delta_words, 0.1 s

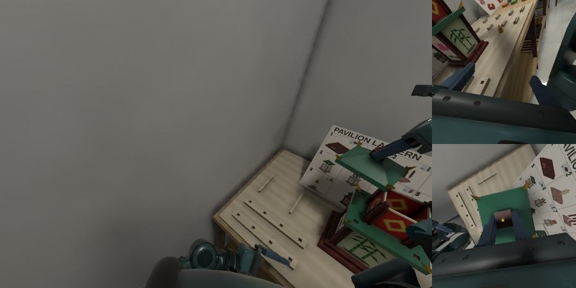R 438 271 311, -21 91 37, 86 0 50, 30. L 153 531 93, 90 39 -21, -41 55 -73, 110. Base. Camera 628, 0 62 79, 100 0 0

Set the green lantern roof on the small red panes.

R right 21 down 1 near 50 ccw 7 close 11 L right 0 B500500500
